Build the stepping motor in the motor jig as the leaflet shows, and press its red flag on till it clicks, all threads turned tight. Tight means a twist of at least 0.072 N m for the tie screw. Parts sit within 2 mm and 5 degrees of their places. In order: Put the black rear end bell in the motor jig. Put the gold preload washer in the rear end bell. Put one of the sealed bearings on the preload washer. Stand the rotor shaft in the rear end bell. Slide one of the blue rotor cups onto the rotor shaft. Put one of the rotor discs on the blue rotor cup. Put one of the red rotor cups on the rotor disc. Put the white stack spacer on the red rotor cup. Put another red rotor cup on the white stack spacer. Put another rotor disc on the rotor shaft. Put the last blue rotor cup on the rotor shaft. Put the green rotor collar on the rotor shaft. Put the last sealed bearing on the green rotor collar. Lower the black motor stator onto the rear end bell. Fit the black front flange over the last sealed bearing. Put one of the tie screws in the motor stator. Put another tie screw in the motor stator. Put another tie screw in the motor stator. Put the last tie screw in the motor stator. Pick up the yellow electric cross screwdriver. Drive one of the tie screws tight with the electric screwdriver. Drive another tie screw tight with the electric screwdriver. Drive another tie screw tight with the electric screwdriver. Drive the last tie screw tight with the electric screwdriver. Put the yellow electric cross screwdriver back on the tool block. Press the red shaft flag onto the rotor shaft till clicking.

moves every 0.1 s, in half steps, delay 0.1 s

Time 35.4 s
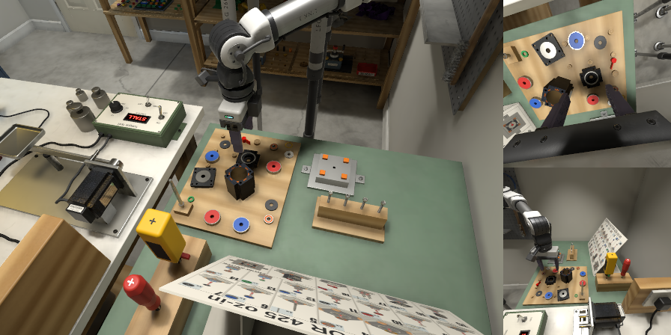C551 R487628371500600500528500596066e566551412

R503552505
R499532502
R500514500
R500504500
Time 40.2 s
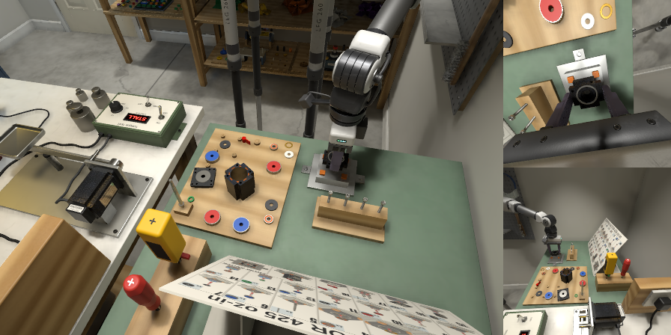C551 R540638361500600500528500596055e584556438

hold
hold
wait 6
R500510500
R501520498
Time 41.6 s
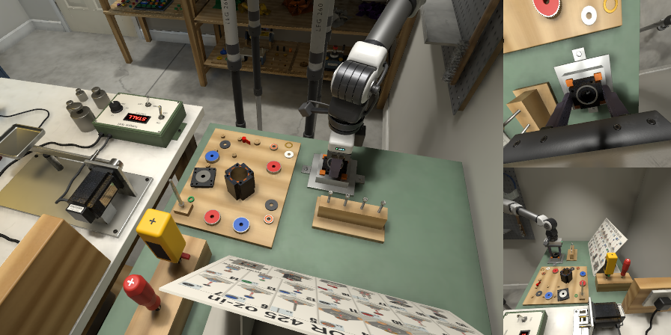C551 R540643361500600500528500596055e584559436

hold
R500502500500502500510
R500502500500502500509
hold
hold
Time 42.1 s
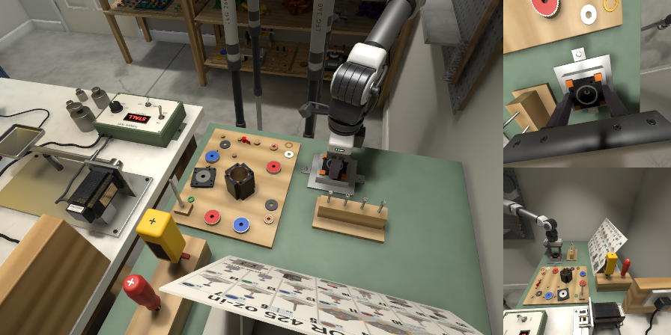C551 R540643361500600500529500596055e584559436

hold
hold
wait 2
R500486500
R498474501500496500462
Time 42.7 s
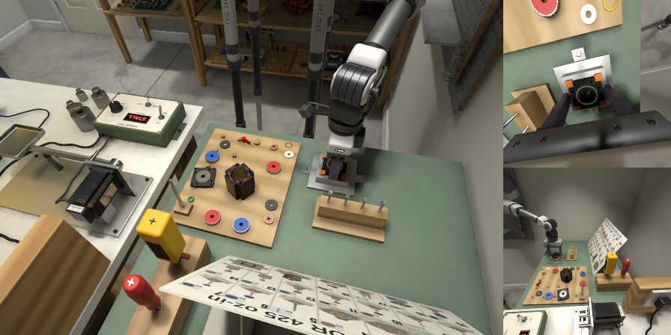C551 R540643361500600500529500596064e584559436

R488466511500478500500
R477470522500456500500
R464476535500432500500
R456482541500416500500
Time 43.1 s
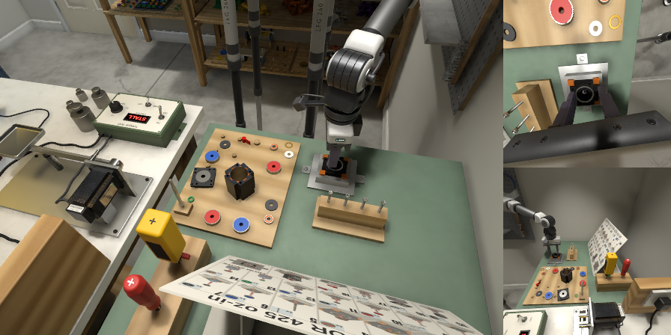C551 R537637364500600500509500600033e584555438

R451490546500406500500
R451496546500404500500e498482506
R451500546500406500500e497484503
R451502546499406502500
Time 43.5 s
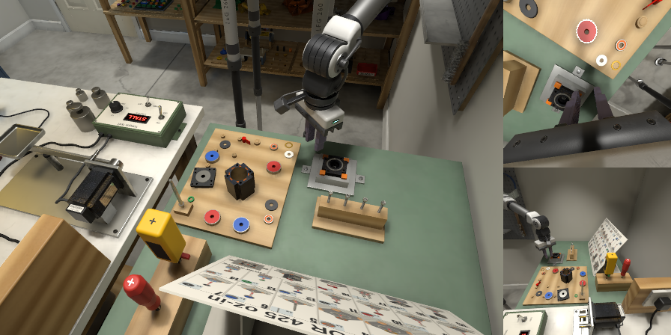C551 R527635373501600500446500584026e583550439

R453506545500410500500
R456510541500418500500
R463514535500442500500
R469518528500468500500
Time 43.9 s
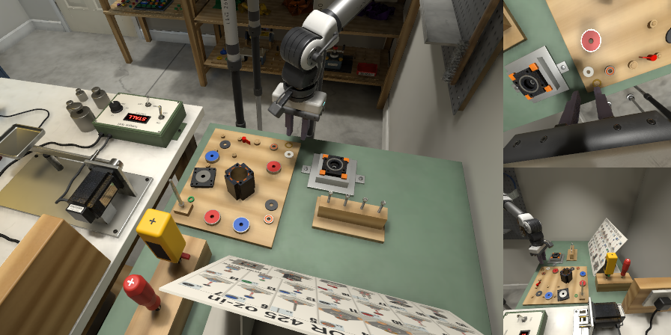C551 R518637382500600500408500540026e582546439

R480522519500486500500
R491522510
R498514501
R500506500
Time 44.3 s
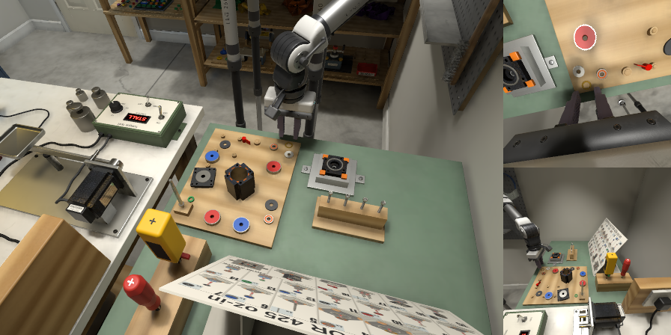C551 R515641385500600500405500531026e581547437

hold
hold
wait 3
R501510498
R501522498
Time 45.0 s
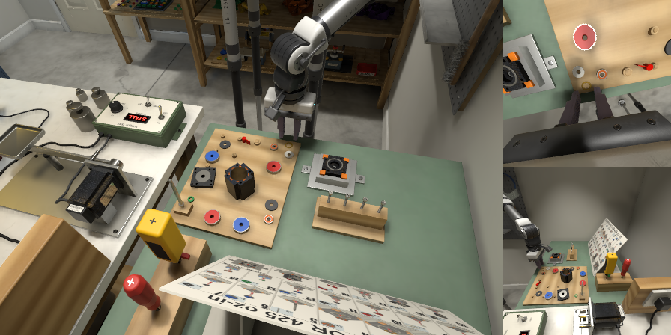C551 R515641385500600500405500531026e581547436

R501532498
R502534499
R502528501
R500520500
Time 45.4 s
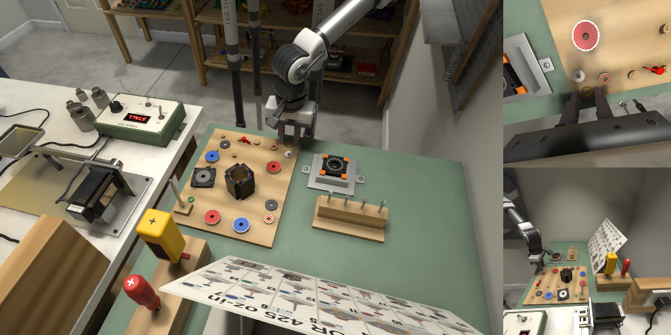C551 R515647385500600500405500531026e581550435

hold
hold
R500502500
hold
hold
R500502500500500500494
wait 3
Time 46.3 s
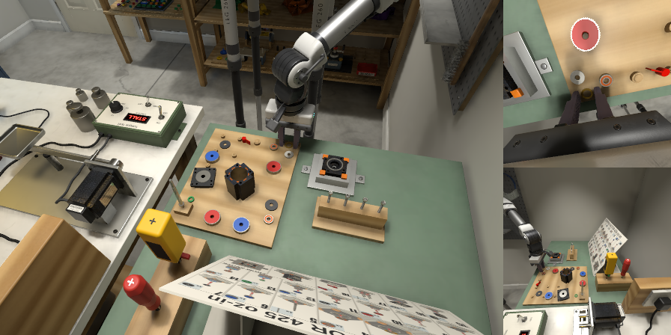C551 R515649385500600500405500531026e581552434

hold
hold
R504502499500500500505
R509502497
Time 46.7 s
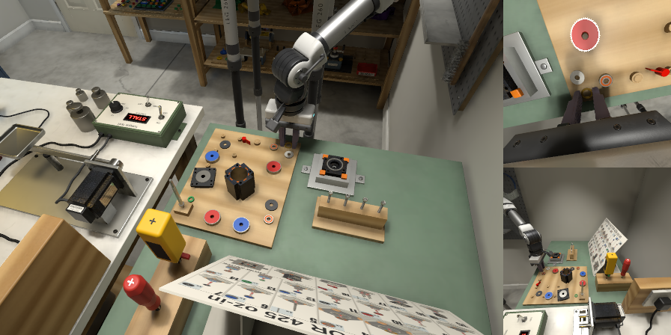C551 R515649385500600500405500531021e581552434

R518502495
R527502493
R527502493
R523502494
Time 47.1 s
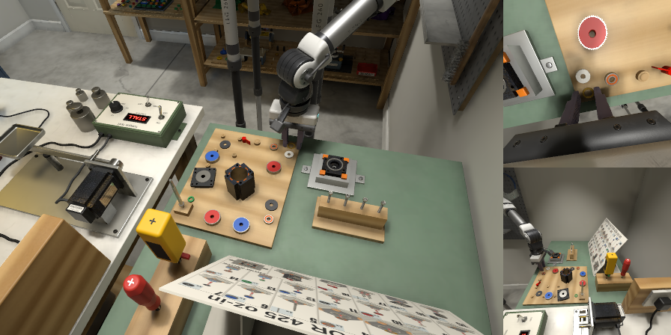C551 R518649384500600500405500531026e582552436

R514502496
hold
hold
hold
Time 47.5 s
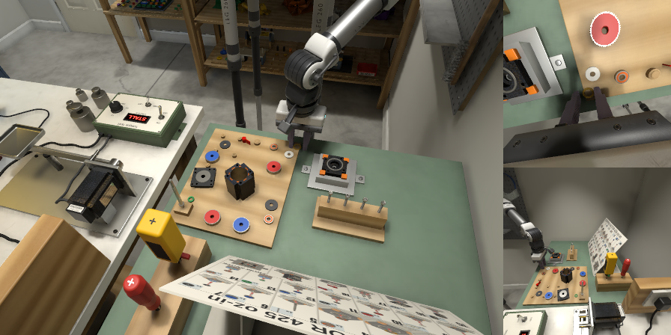C551 R521649383500600500405500531026e583552438

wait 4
R502502499
R504502499
R507502498
R509502498
hold
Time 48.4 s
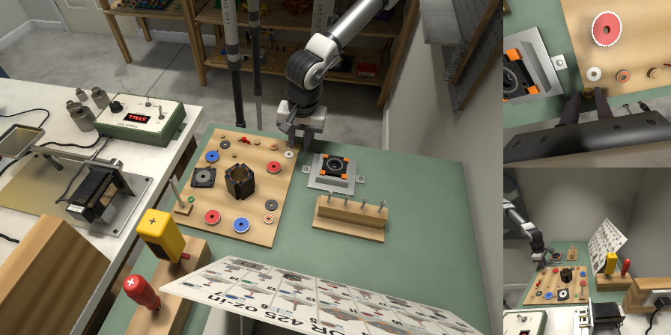C551 R522649383500600500405500531026e583552438

hold
hold
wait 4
R500494500
R499486502500502500503
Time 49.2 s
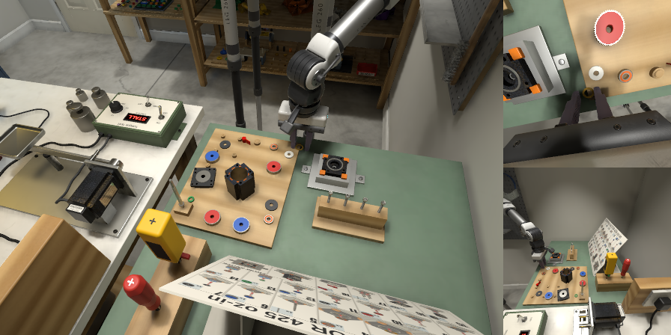C551 R522649383500600500405500531026e583552438

R499484502502508499500
R500486500502518499500
R500490500505538497500
R502494501507556496500
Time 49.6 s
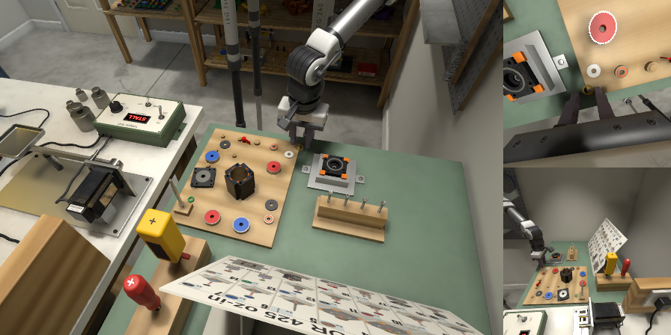C551 R522646383501600501408500539029e583550438

R502496501510564495500
R502498501511566493500
R504498501509566490500
R504496499507566492500
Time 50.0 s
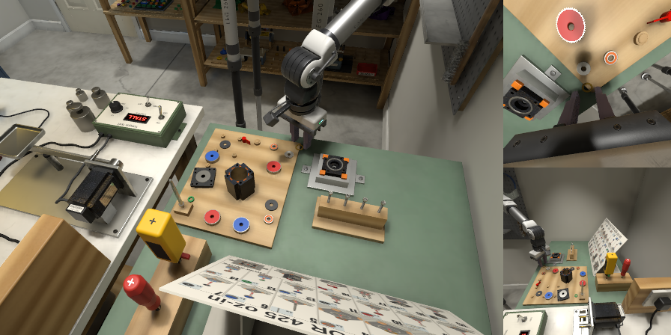C551 R523645383507600506434500576029e581549435

R504496499505566491500
R504496499505566491500
R503496497503566488500
R503496497503566488500e498508491
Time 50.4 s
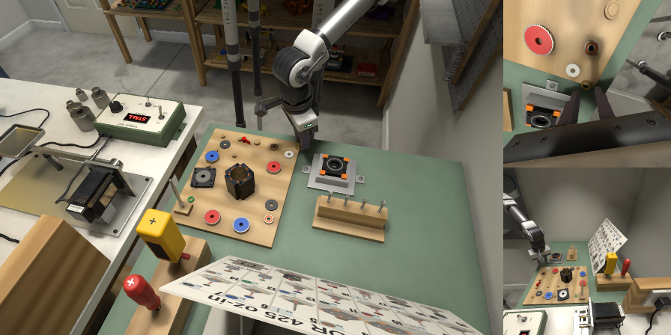C551 R524645383516599504476500597029e578546431

R503498497501566488500e509526498
R503498497499562489500
R503498497498548491500
R501500496499532496500
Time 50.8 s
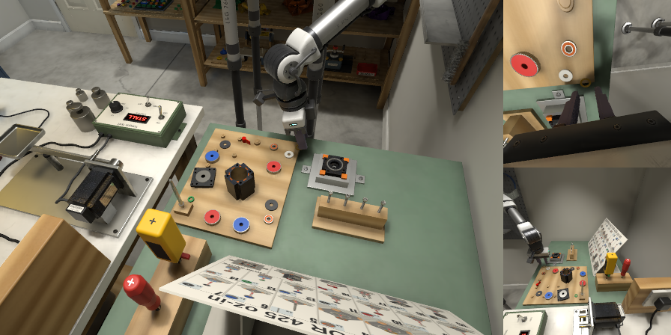C551 R524644382524597495521500598029e579548431

R501510498501516498500
R500516500
R500514500
hold
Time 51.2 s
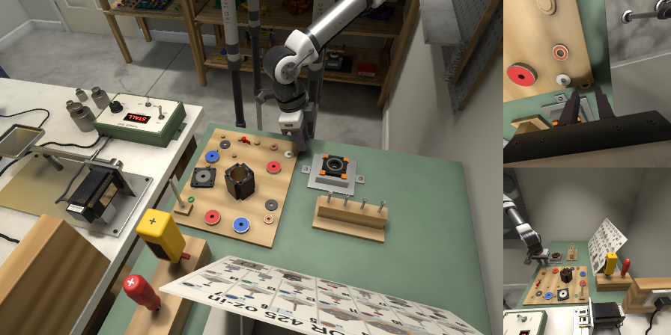C551 R524646382525597492531500595029e578548430

hold
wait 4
R502508501
R502514499
R502516499
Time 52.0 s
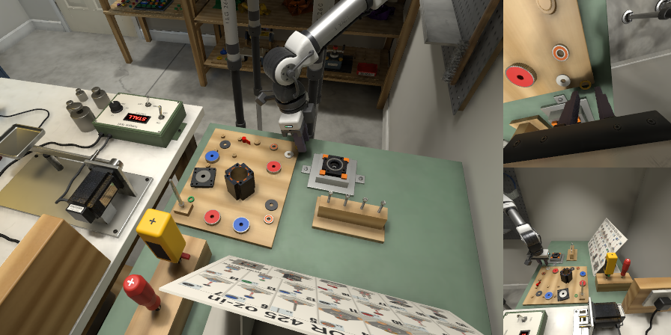C551 R525647382525597492530500595029e578549430

R500512500
hold
R500502500
hold
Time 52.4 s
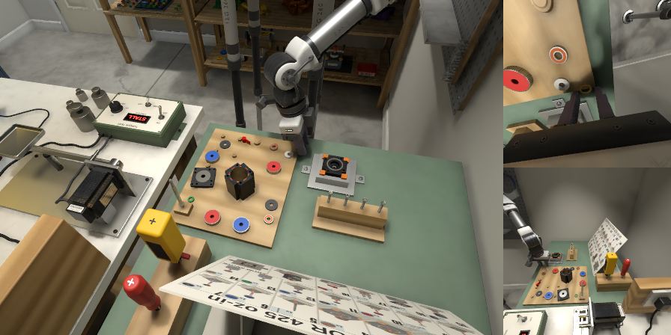C551 R525649382525597492530500595029e578550429

hold
hold
R498500499
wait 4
R499502502
hold
hold
R498500499
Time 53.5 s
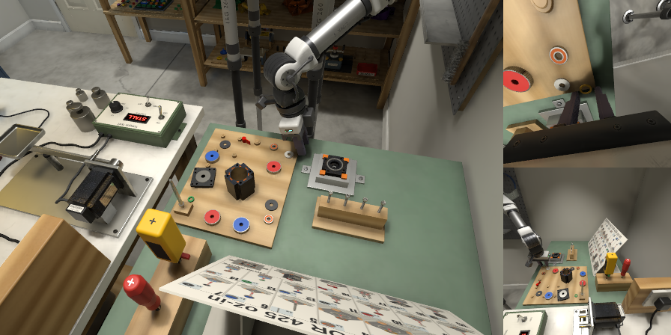C551 R525650382525597492530500595028e578550429

hold
hold
R498500499500500500497
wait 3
R498500501499502502497
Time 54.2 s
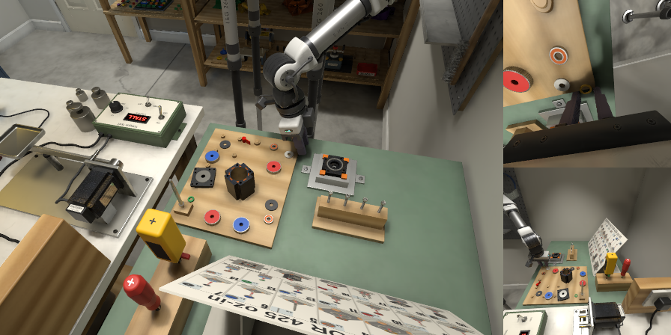C551 R525650382525596493530499595025e578550428

hold
R498500501500500500497
hold
hold
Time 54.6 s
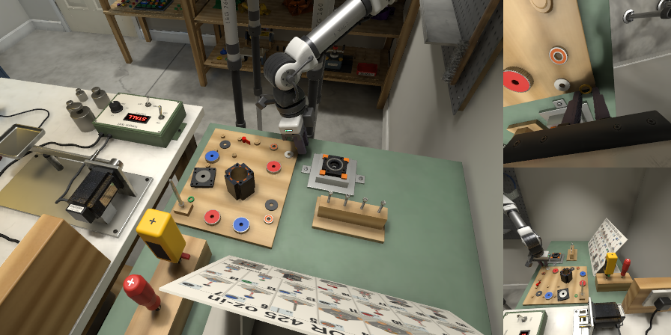C551 R525649382525597492531500595020e578550429

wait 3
R500496500
R500488500
R503474497499500502500
R509462492501500502500
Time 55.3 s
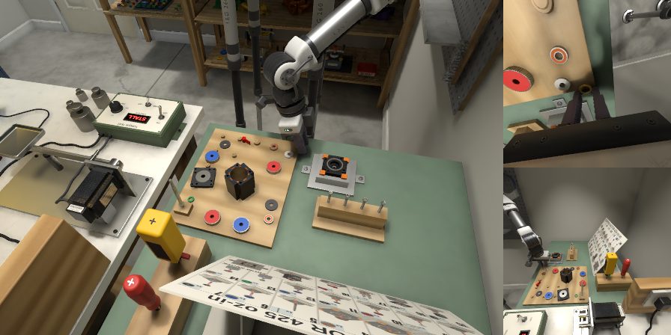C551 R524649382525597492531500595020e578550429

R521454477503500509500
R535454460504498516500
R548458443506498521500
R555466435508498523500e522522532
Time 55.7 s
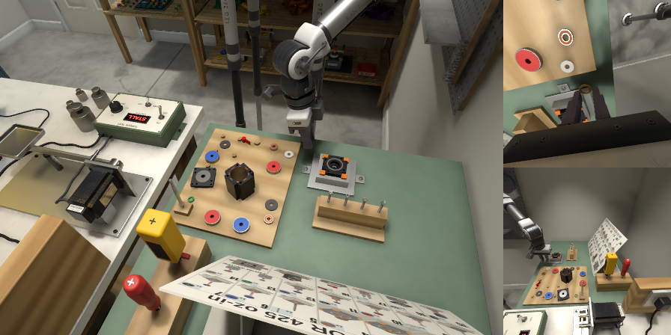C551 R528640377519598494530500595020e580545435

R554478437508498523500
R548488445506498521500
R538500455504500514500
R529508465500500506500
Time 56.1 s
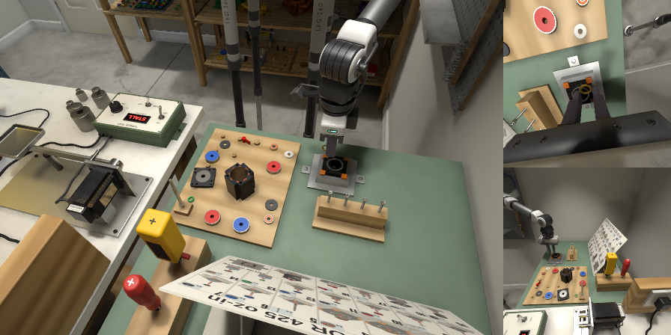C551 R539635365503600500529499596020e583551439

R516516480499500502500
R507516492
hold
R500504500
